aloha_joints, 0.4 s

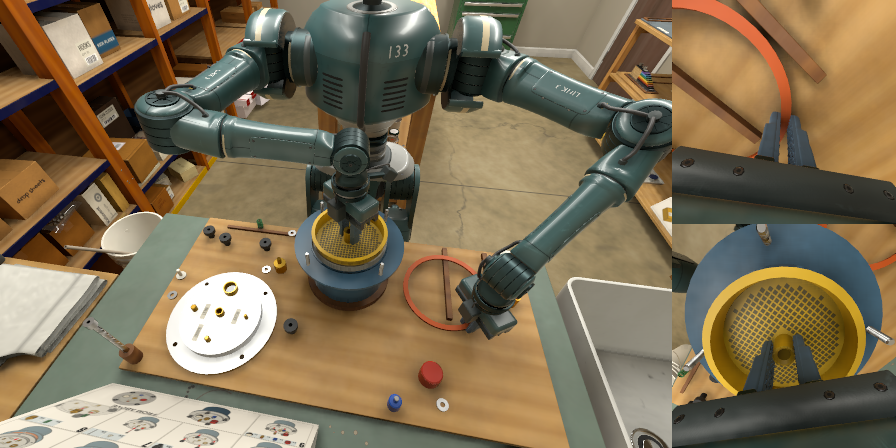R joints 91 16 -97 113 -92 82 -43, 339 4 166, 0 1 -100, 65 76 1, 23. L joints 91 49 -125 96 -90 59 -14, 433 281 26, -7 0 -100, 87 49 -6, 10. Torso joints 485. Base. Camera 774 51 676, -67 -12 -74, -16 99 -1
[1.592, 0.852, -2.185, 1.678, -1.571, 1.024, -0.249, 0.09, 1.583, 0.282, -1.700, 1.967, -1.608, 1.440, -0.744, 0.21, 0.485, 0.000, 0.000, 0.000]

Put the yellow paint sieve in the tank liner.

[1.592, 0.852, -2.184, 1.677, -1.569, 1.025, -0.250, 0.06, 1.565, 0.280, -1.718, 1.962, -1.633, 1.426, -0.743, 0.16, 0.485, 0.000, 0.000, 0.000]
